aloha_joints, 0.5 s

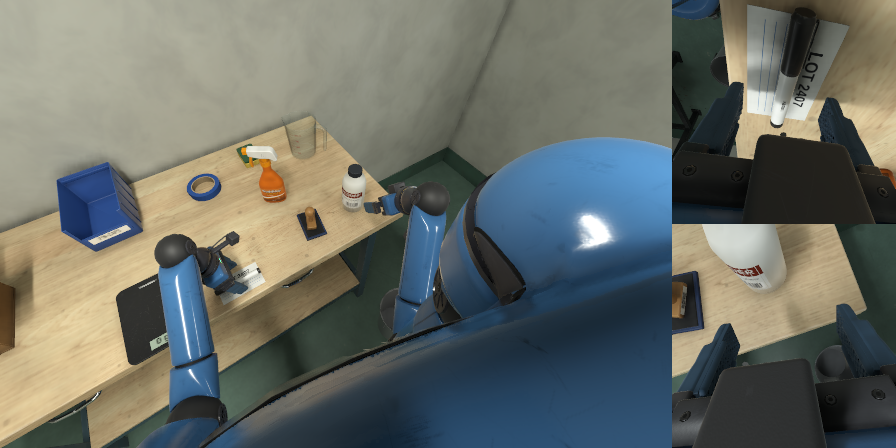R joints 42 -5 134 21 -94 -23, 429 -422 140, 64 -9 -77, -17 -98 -2, 94. L joints -16 15 99 16 -108 112, 498 30 40, 1 -28 -96, 100 0 1, 73. Torso joints 741. Camera 90 -39 755, 47 -30 -83, -54 -84 0
[-0.287, 0.255, 1.724, 0.284, -1.877, 1.954, 0.78, 0.732, -0.079, 2.332, 0.366, -1.637, -0.408, 1.00, 0.741]

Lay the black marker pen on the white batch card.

[-0.198, 0.105, 2.125, 0.349, -1.879, 1.897, 1.00, 0.732, -0.078, 2.331, 0.365, -1.637, -0.408, 1.00, 0.740]
